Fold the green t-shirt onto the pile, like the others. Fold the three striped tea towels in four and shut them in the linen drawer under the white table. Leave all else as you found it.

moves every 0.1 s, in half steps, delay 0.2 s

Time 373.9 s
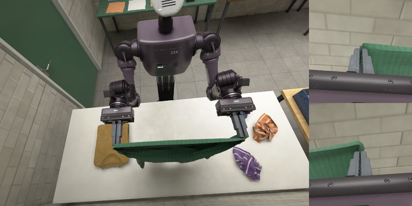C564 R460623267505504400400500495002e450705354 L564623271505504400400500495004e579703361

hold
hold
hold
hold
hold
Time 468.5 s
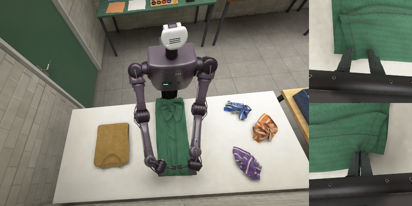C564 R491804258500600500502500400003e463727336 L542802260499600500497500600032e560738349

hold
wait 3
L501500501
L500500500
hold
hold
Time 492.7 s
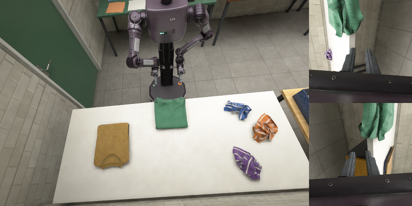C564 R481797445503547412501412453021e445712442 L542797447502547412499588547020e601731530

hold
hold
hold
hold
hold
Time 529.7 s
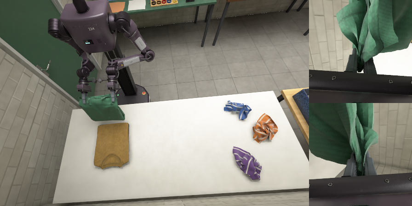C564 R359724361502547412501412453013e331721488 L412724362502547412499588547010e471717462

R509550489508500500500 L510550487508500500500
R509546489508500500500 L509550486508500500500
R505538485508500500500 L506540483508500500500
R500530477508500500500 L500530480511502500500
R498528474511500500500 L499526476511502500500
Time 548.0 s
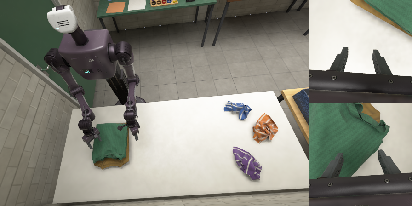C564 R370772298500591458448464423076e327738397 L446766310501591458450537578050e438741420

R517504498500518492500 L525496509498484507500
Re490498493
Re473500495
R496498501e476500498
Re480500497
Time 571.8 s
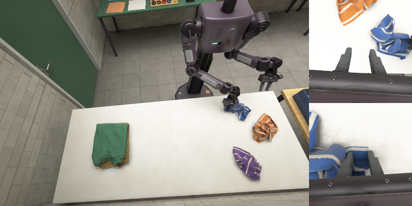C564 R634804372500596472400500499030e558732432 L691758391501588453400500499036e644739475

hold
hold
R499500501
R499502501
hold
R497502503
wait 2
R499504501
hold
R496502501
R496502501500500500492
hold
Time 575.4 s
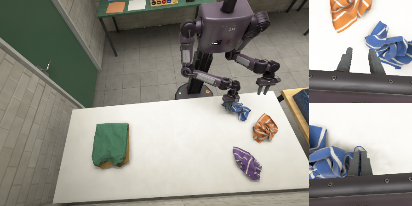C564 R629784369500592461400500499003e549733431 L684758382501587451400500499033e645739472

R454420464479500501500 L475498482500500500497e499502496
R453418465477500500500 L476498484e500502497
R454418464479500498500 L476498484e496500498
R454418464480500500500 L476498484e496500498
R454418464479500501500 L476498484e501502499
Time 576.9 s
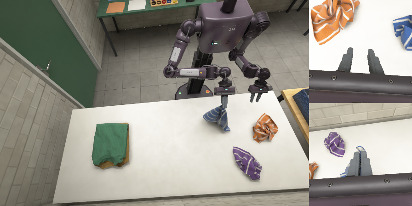C564 R594718340500557418400500499003e515717417 L667758368501587450400500499030e652740470

R460418475477500500500 L487498501
R461418474477500500500 L487500501
R461420477479500501500 L486498503
R461418477477500500500 L486498503
R464424479479500501500 L489498503
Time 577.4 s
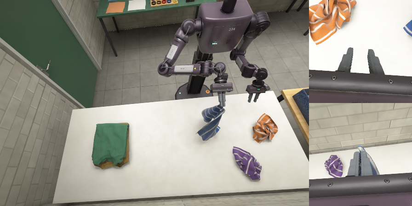C564 R583696332501538407400500499003e505708415 L663758368501587450400500499030e655740471

R476450487487500501500
hold
hold
hold
L500500503
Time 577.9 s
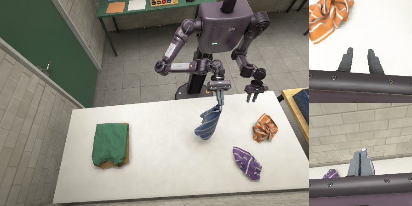C564 R576681327501525403400500499003e500703416 L661758368501587450400500499030e658740470

hold
R501498504
hold
R503500503
hold
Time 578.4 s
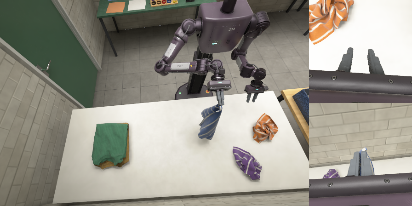C564 R576681328501525403400500499003e500703415 L661758368501587450400500499030e657740471

R501498504
hold
R500496503e499490496 L500496503
R500486503e499478496 L500484503e497488494
R500468503e500470497 L501470501e496472496
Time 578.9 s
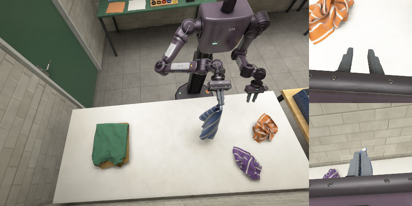C564 R576681328501525403400500499003e500702415 L661758368501587450400500499030e657740471

R501456504e506466497 L501456501e509462495
R501446504e511468497 L500448503e531458489
R503448503e510468499 L500448503e529458489
R501456501e501460499 L501454501e507460493
R500458503e497454497 L499458501e493460496
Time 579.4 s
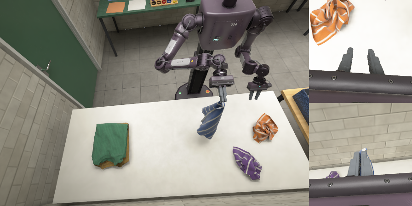C564 R576670328501525403400500499003e501695415 L661747368501587450400500499030e661732470

R497458503e499456499 L497458503e492460497
R500466503e493452501 L498464504e473460501
R500480503e487452501 L500480503e453470503
Re490474498 Le470488501
hold
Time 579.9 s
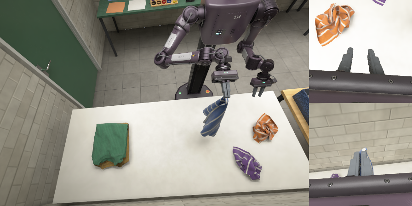C564 R576661328501525403400500499003e501683415 L661737368500587450400500499030e661721470

hold
hold
hold
R501496504 B500499500
B500494500
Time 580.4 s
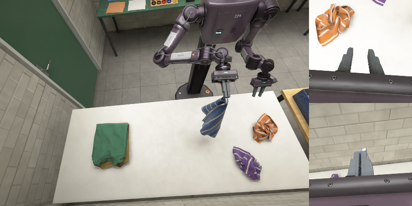C564 R576660327501525403400500499003e500680415 L661737368501587450400500499030e657719471

B500485500
B500476500
B500468500
B500460500
B500453500
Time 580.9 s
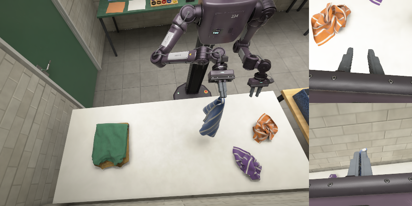C564 R570660328500525403400499499003e494680415 L654737368500587450400499499030e651719471

B500449500
B500446500
B500443500
B500441500
B500442500
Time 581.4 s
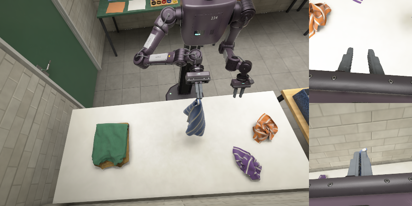C564 R541660327501525403400499499003e467680414 L625736368500587450400500499030e625719470

B500445500
B500448500
B500452500
B500459500
B500466500
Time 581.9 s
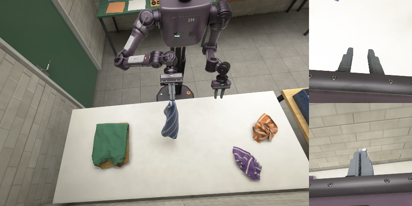C564 R509660327501525403400500499003e436680414 L593736368501587450400500499030e593719470

B500473500
B500482500
B500491500
hold
hold
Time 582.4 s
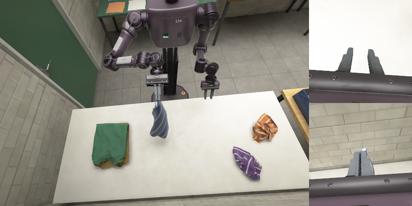C564 R493660327501525403400500499003e418680414 L578736367501587450400500499030e575719470

hold
hold
hold
hold
hold
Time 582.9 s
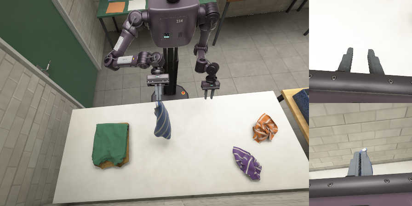C564 R494660327501525403400499499003e418680414 L579737367501587450400500499030e575719470

hold
hold
hold
hold
hold
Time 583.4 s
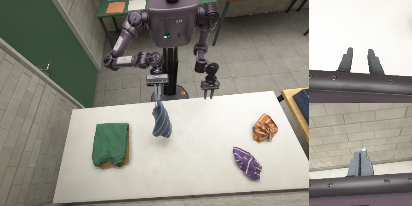C564 R494660327501525403400500499003e417680414 L578736367501587450400500499030e575719470

hold
hold
hold
hold
hold
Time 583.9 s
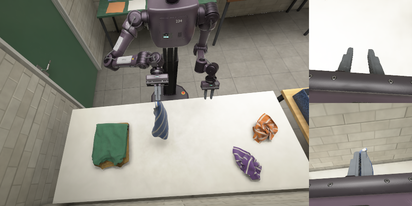C564 R494660327501525403400500499003e418680414 L578736367501587450400500499030e575719470

hold
hold
hold
hold
hold
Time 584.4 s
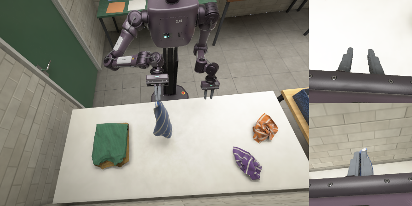C564 R494660327501525403400500499003e418680414 L578736367501587450400500499030e575719470

hold
hold
hold
hold
hold
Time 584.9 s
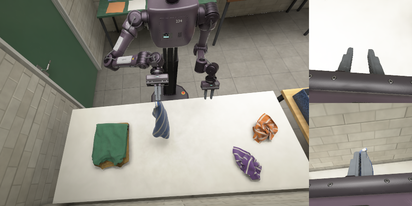C564 R494660327501525403400500499003e418680414 L578736367501587450400500499030e575719470

hold
hold
hold
hold
hold
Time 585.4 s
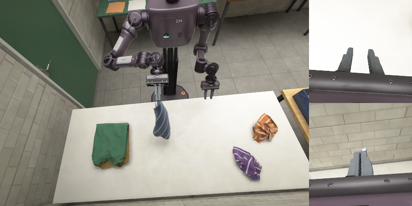C564 R494660327501525403400500499003e418680414 L578736367501587450400500499030e575719470

hold
hold
hold
hold
hold
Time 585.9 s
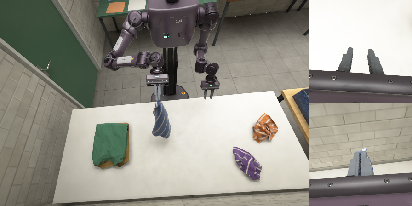C564 R494660327501525403400500499003e418680414 L578736367501587450400500499030e575719470

hold
hold
hold
hold
hold
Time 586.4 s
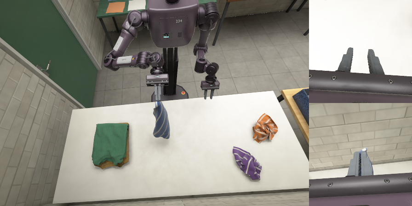C564 R494660327501525403400500499003e418680414 L578736367501587450400500499030e575719470

hold
hold
hold
hold
hold
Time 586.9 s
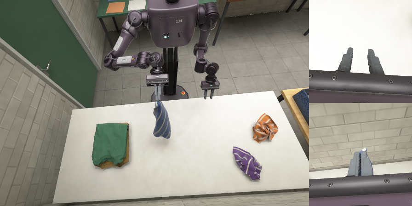C564 R494660327501525403400500499003e418680414 L578736367501587450400500499030e575719470

hold
hold
hold
hold
R498498504
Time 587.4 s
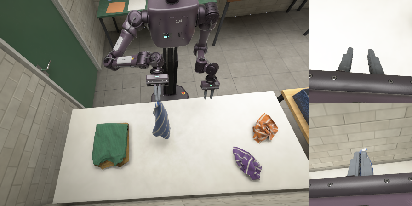C564 R494660327501525403400500499003e418680414 L578736367501587450400500499030e575719470

R496498504 B501502500
R494498506 B501504500
R494498506 B502505500
R491498508 B503506500
R487498510 B503507500
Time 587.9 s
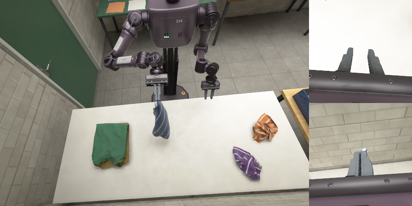C564 R493660327501525403400500499003e418681414 L579736367501587450400500499030e576719469

R486500508 B503508500
R481498510 B504509500
R480498511 B504511500
R480498511 B504512500
R479498512 B505512500
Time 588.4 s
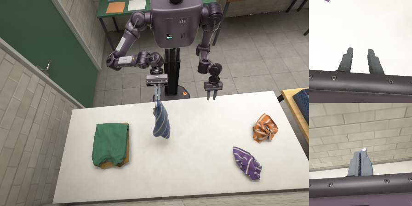C564 R493660327501525403400500499003e420684417 L584736365501587450400500499030e580719468

R477498514 B505513500
R473498512 B505513500
R471496514 B506514499
R473496515 B506515499
R471498514 B506515500
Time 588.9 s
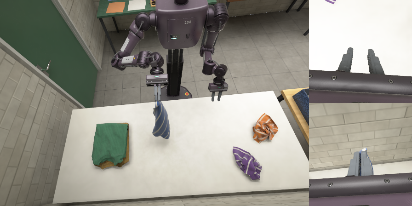C564 R493660327501525403400500499003e426689421 L591736363501587450400500499030e587719465

R473498515 B506515500
R473498515 B506515500
R471498514 B506515500
R471498514e509518521 B506515500
R471498514e511518517 B506514500
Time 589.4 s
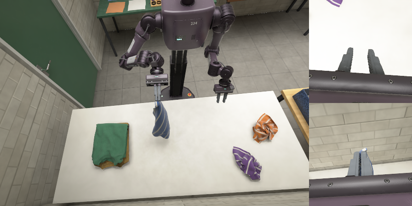C564 R494660327501525403400500499003e437696426 L599736359501587450400500499030e595719462

R473496515e515520516 B506514500
R474498514e517520514 B505514500
R476498512e517516512 B505513500
R477496514e517514509 B505512500
R476496512e514512509 B505511500
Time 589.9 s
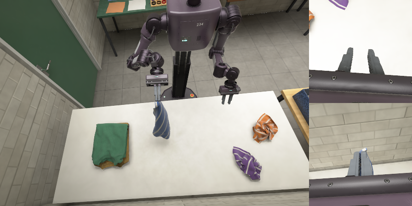C564 R494660327501525403400500499003e449702429 L607737356501587450400500499030e604719458

R479500509e511510506 B504510500
R481498510 B504509500
R484498510 B503509500
R489498508 B503507500
R491496508 B502506500
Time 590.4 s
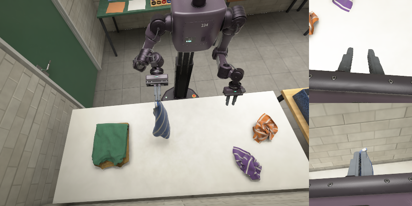C564 R493660327501525403400500499003e459706429 L613736354501587450400500499030e610719456

R490498507 B502505500
R491498505 B501503500
B501502500
hold
hold
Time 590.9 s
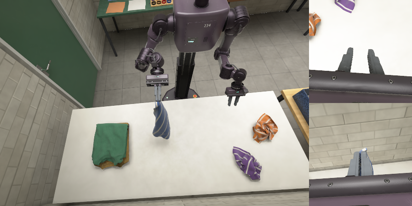C564 R494660327501525403400500499003e463707429 L616736353500587450400500499030e613719455

hold
hold
hold
hold
hold
hold
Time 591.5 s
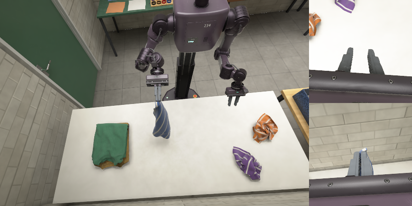C564 R494660326501525403400500499003e463707429 L616736353501587450400500499030e613719455

hold
Le497500508
Le495498521
Le492498524
Le491496522
Le490496521
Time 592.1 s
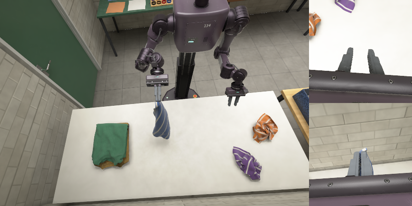C564 R494660326501525403400500499003e463707429 L616737353501587451400500499030e613719457

Le487496518
Le487498515
hold
Le488498511
hold
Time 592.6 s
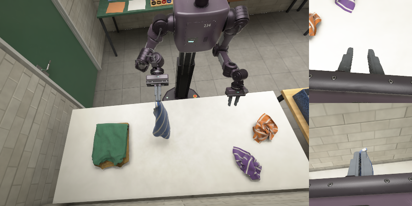C564 R494660326501525403400500499003e463707429 L616737353501587451400500499030e612718463

Le489498505
hold
hold
Le487500495
hold
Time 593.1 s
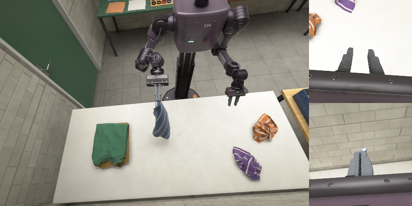C564 R494660326501525403400500499003e463707429 L616736353501587450400500499030e610717466

Le489502488
hold
Le489504480
Re483490500
Re460476505
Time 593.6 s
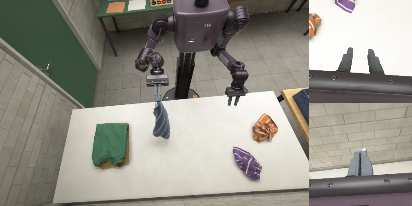C564 R494660326501525403400500499003e463707429 L616736353501587450400500499030e608717465

Re450466506
Re449462507
Re450460506
R497502503e456462512 L504502502
R479518498503500500500e465476533 L520508498
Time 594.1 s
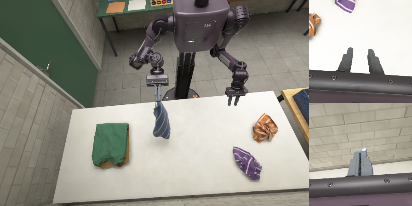C564 R494660326500525403400500499003e453700430 L616736353501587450400500499030e607718463

R459536492506500500500e478490549 L533514494
R451542492506500500500 L537518492
R451542492506500500500 L537518492
R451542492506500500500 L538518494
R452542491506500500500 L540520492e496502473
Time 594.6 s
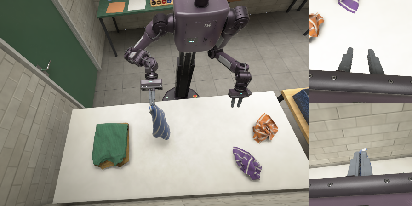C564 R484668324501529404400500499003e445695440 L623740351500587450400500499030e603718460

R453542492506502500500 L541518491e505504470
R463542494507502502500 L540518492e508502473
R497544503508500500500 L535522499e510502482
R529544511511500500500 L532526502500502500500e514502489
R542544515511500500500 L534530504503502500500e516502490
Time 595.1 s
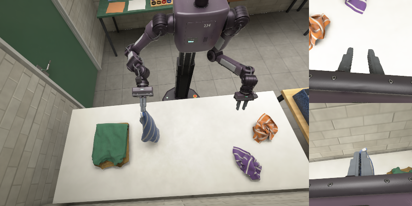C564 R473680322500534406400500500003e445696448 L632745348500587450400500499030e601718454

R545546515511500500500 L532530502503500500500e517502492
R545548515511500500500 L532528502503498500500
R544548514511500500500 L528524503503500500500
R549552514514500500500 L517514503
R555556517514500500500
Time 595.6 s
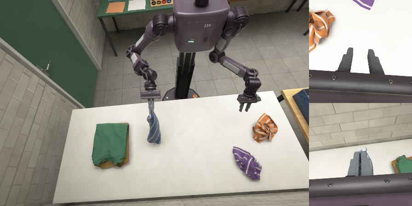C564 R484694325500545411400500500003e447698449 L641754348500588453400500500030e604719451

R556556518513500499500
R556558518513498499500
R558558517514498500500
R556558515514500500500
R556558515513500502500
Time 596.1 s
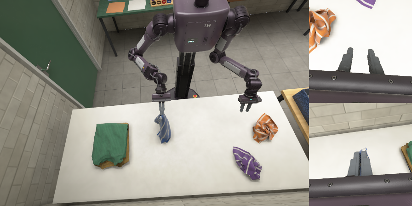C564 R497709328501556417400500499003e450701447 L643755348500588453400500500030e605719451

R556558515511500500500
R556558518513500499500
R556558518514500500500
R558558517514498500500
R558558517513498499500
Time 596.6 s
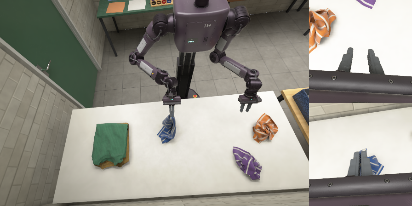C564 R514728332500567426400500500003e452702440 L643755348500588453400500500030e605719451

R558558517513500499500
R556558518514500500500
R556556518514500500500
R556558518513500499500
R559560518511500500500
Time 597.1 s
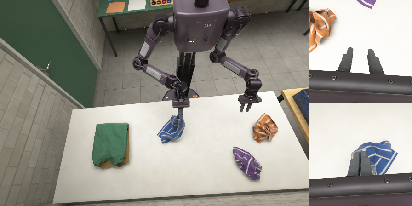C564 R530744336500576435400500499003e459705431 L643755348500588453400500500030e605719451

R560560520511500500500
R559560521513500499500
R559560521513500499500
R559558521513498499500
R559560521513498499500e558512486
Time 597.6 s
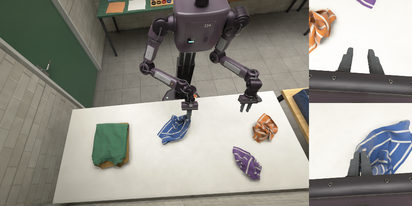C564 R546762341500584445400500500003e471710425 L643755348500588453400500500030e605719451

R559560521511500500500e560510484
R560560520511500500500e565512490
R560560522513500499500e569510494
R559558521513500499500e571504493
R555560520511500500500
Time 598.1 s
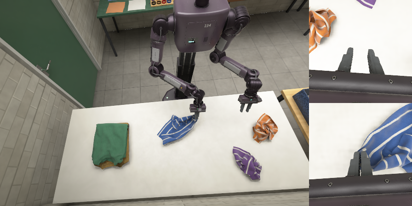C564 R563779346500589455400500499003e488713421 L643755348500588453400500500030e605719451

R553564521510500499500
R555564520509500497500
R548556518507500499500
R528532512e543490487
hold
